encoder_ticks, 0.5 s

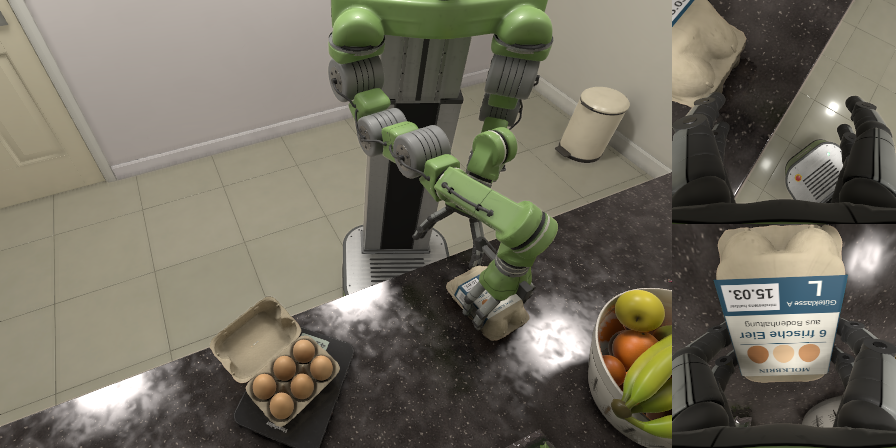R joints -25 63 35 10 132 138 36, 628 79 52, -3 6 -100, -47 88 7, 95, tips 18 -56 147, 18 55 147, -18 57 147, -18 -56 146. L joints -21 -29 70 101 140 134 -151, 460 12 32, 49 -36 -79, -60 -80 -1, 126, tips 18 74 146, 18 -71 147, -18 -74 147, -18 74 147. Torso joints 587. Camera 1111 -242 860, -66 -1 -75, 0 100 -1
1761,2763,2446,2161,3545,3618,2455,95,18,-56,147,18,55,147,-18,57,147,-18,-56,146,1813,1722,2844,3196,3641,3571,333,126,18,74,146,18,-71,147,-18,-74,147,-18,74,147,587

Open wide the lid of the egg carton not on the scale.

1855,2819,2328,2222,3728,3682,2390,80,18,-30,146,18,16,144,-18,19,145,-18,-15,142,1799,1723,2893,3169,3605,3619,319,126,19,73,147,18,-77,145,-18,-74,147,-18,74,147,586
